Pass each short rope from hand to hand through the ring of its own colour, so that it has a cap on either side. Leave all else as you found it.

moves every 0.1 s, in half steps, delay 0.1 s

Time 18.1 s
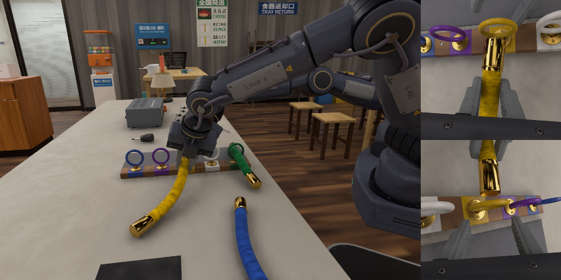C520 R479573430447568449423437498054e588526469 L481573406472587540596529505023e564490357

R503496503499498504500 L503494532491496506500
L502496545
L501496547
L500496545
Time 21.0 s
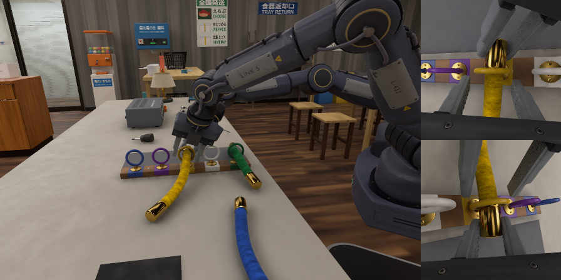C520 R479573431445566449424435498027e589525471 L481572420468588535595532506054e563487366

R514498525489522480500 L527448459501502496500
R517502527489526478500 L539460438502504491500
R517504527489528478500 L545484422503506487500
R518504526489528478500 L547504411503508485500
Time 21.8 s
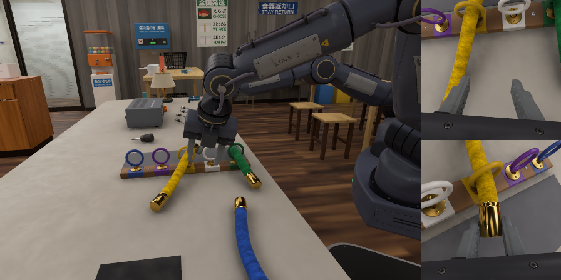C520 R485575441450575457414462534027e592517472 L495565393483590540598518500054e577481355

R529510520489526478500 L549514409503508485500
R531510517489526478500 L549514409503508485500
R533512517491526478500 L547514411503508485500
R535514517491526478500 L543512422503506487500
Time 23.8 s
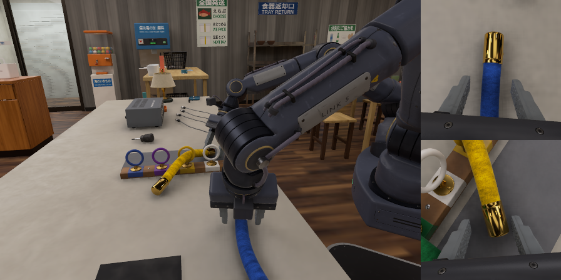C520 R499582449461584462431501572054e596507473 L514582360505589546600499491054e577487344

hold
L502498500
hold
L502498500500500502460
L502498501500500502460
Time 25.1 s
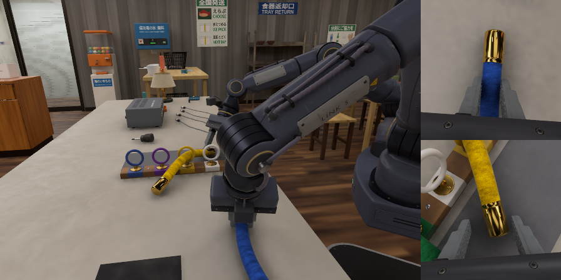C520 R499582449461584462431501572054e596507473 L514584360504589545600500491023e577488344

R508466508 L500448492502500508500
R505444513497502505500 L499416486503498512500
R493432516494504510500 L498394482504498516500e546466514
R474438512490508517500 L498384482504498516500
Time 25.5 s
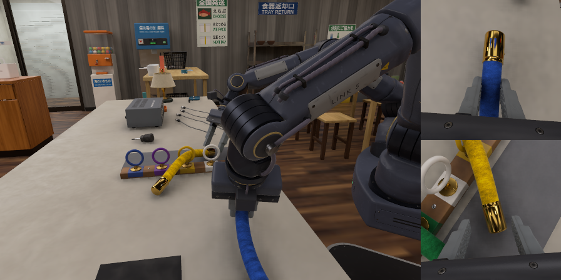C520 R500576450460583461431501572054e598504474 L514574358500589546600505492023e582483346

R457454508485510522500 L497382480504498516500
R446468506483512524500 L496382482504498516500
R446472506483512523500 L492386483504498516500
R445470503481512525500 L476386487503498520500
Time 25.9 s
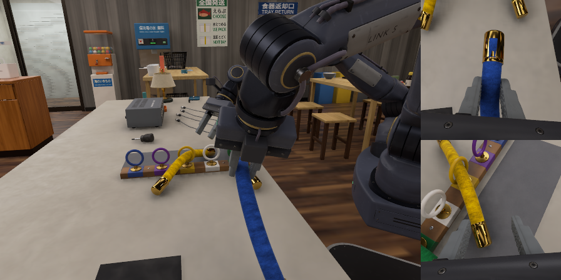C520 R491566452447573457436499577054e599503478 L513550354489587548598516494023e591476350

R446470504481514525500 L455396494503498524500
R448474504483512524500 L426426509506496525500
R446472506483512524500 L402454519506496527500
R450474506485512522500 L387480528504496528500
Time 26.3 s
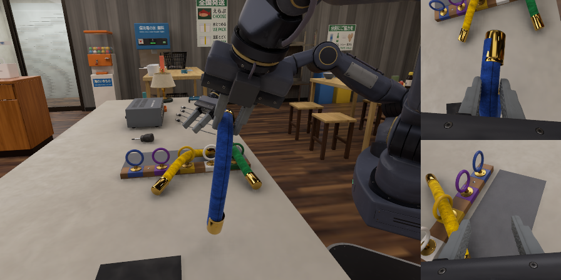C520 R479560453432557454444499583054e596508482 L503529353474583550595532496023e592476352

R458474506486510520500 L386490531504496528500e445540476
R470480503489508515500 L386492533504496528500e440544479
R481488505493506512500 L384494533504496528500e433548487
R492492502 L385494535504496528500e429550496
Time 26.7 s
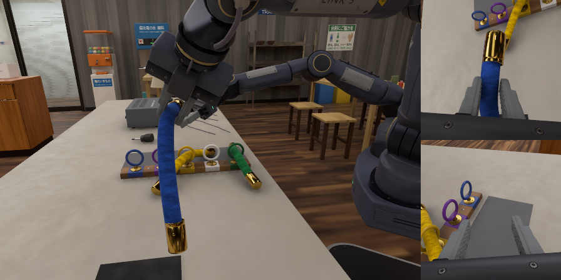C520 R470555454422542455450500587054e593515484 L479527359459575552587549500023e580484347

L388496532504496526500e427556503
R502496500 L394508537503494522500
L406526545503494514500
L432556553502492501500
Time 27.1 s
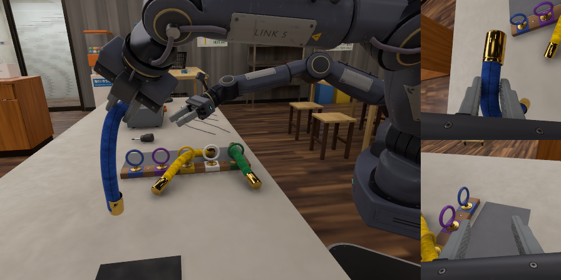C520 R468555454420539455451500587054e593516484 L455527366445565553578563503023e565495347

L462582556504492489500
L489598558501492479500
L503604557502492473500
L509602555502492473500
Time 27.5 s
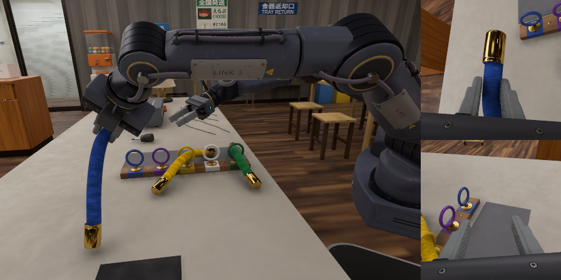C520 R468555454420539455451500587054e593516484 L445543377447568551582557509023e555503353

L511602555502494473500
L509598557500494473500
L508590560500494475500
L506562560502496481500
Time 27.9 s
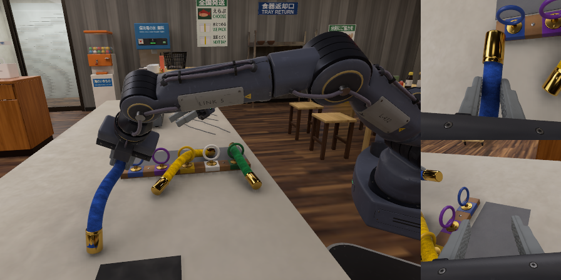C520 R468555454420540455451500587054e593516484 L446565389459577549591540514023e548509359

L504528551
L503504532
L503498512500500500500
hold
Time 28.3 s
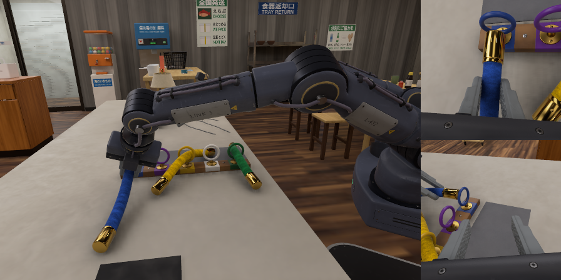C520 R468555454420540455451500587054e593516484 L446574400465580549594532516023e544512364

hold
hold
L503494514500498500500
L502492526498498499500
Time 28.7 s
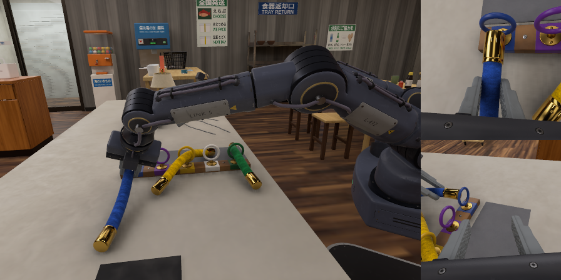C520 R468555454420540455451500587054e593516484 L446574400465580549594531516023e544513364

L498494537498498499500
L497496540
L498498544
L497496542500500502500
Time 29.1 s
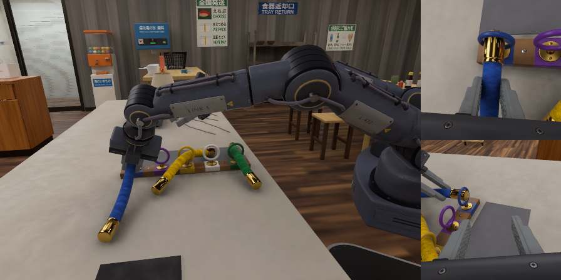C520 R468555454420540455451500587054e593516484 L446574406465581548594530517023e543512369

L497496540
L498496533
L501496520
hold
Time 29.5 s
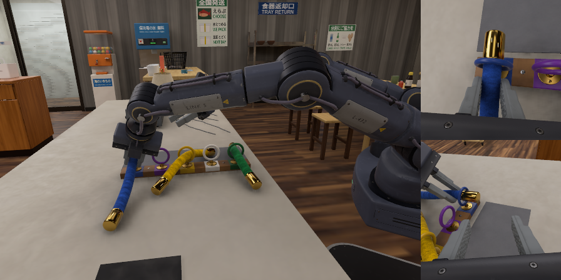C520 R468555454420540455451500587054e593516484 L444574414465581548594531517023e542513373

hold
hold
hold
hold
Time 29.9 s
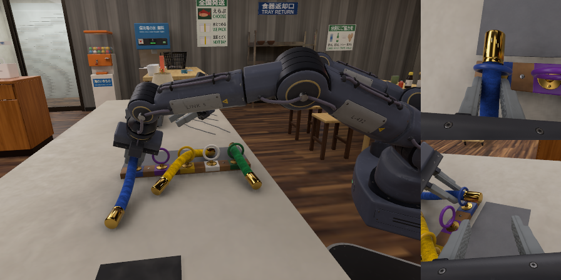C520 R468555454420540455451500587054e593516484 L444574415465581548594531517023e542513374

hold
L502498501500500500527
hold
hold
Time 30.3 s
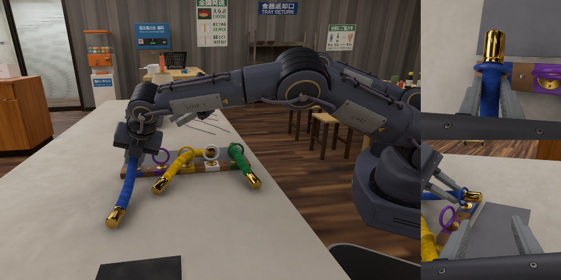C520 R468555454420540455451500587054e593516484 L444574415465581548594531517023e542513374

hold
hold
hold
hold
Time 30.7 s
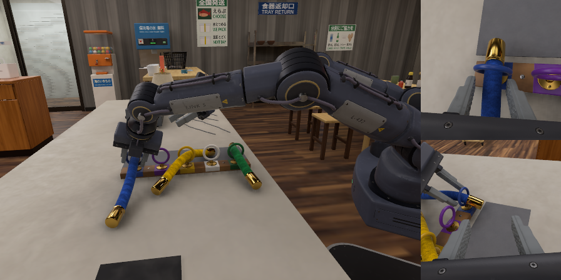C520 R468555454420539455451500587054e593516484 L444574415465581548594531517048e542513374

hold
L503498497
L505500485493500497500
L505502468488498494500
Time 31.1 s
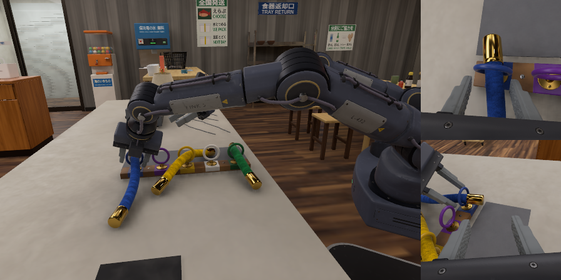C520 R468555454420540455451500587054e593516484 L444574415465581548594531517050e542513374

L508508447480498492500
L510512430473496492500
L510514418469496489500
L510514418469496489500
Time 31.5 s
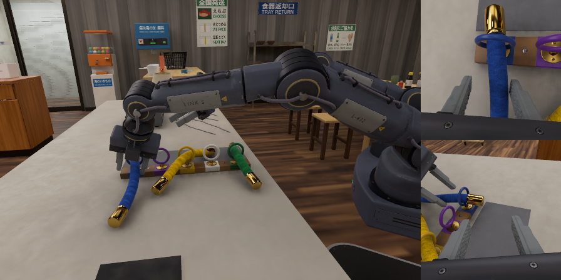C520 R468555454420540455451500587054e593516484 L445576405469588536595528514050e542513375

L511518415469496489500
L512518417471496488500
L510518422471496488500
L510518430473496490500
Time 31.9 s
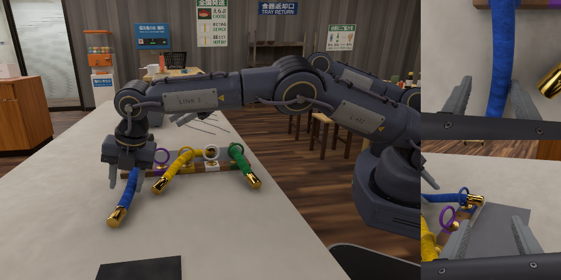C520 R468555454420540455451500587054e593516484 L447580387476596515597523511050e540517376

L511512448480498492500
L509506467486498495500
L504502483
hold
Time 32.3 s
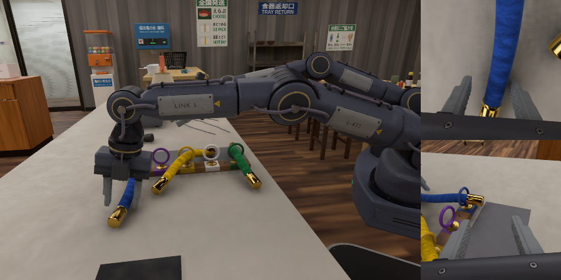C520 R468555454420540455451500587054e593516484 L448583375481598499598519510050e538522377

L504496499
L504496501
R504498501498500500514 L504496501500500500460
L504498501500500500460
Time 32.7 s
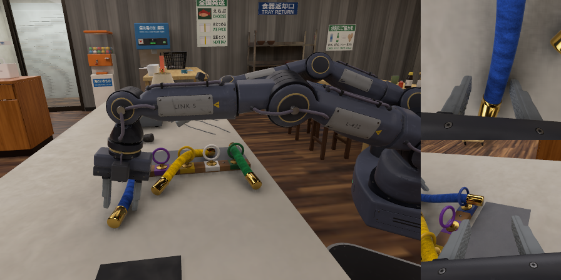C520 R468555454420539455451500587054e593516484 L448583374482598499598518510050e538523377

L504498501500500500460
L504498501500500500460
L502498501500500500470
hold
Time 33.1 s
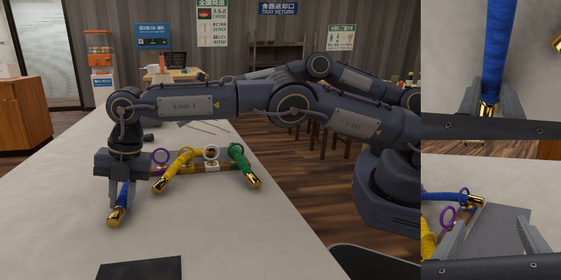C520 R468555454420539455451500587068e593516484 L448583374482598499598518510023e538523377

L500496502499502502500
R504502501502500500500 L486494511500504510500
R504508501503500497500 L466490522501506520500
R504514499503500495500 L450486530501508531500
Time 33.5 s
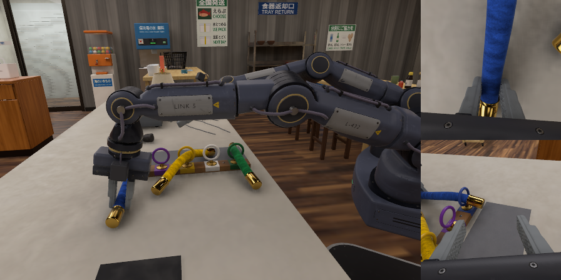C520 R468555454420539455451500587068e593516484 L447583375479598499597521509023e538523378

R504520499504500493500 L441484536502510534500
R504526501506500490500 L443484544504510534500
R504530501506500488500 L448486551503512530500
R504534501506500488500 L463486560503514524500
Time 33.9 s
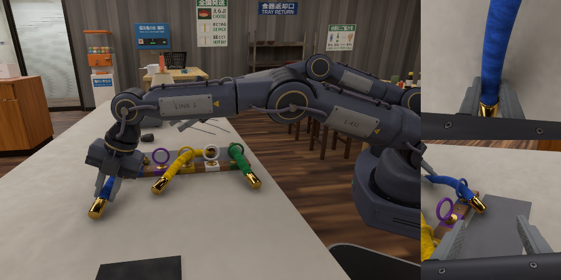C520 R469559454422545456451500587068e592518482 L435581382459591502591541503023e538521380

R504534501507500488500 L479488569504516516500
R504530501506500490500 L498490570504522509500
R506522501504500493500 L512490567505530503500
R506516501504500493500 L520488561503534497500e497510497
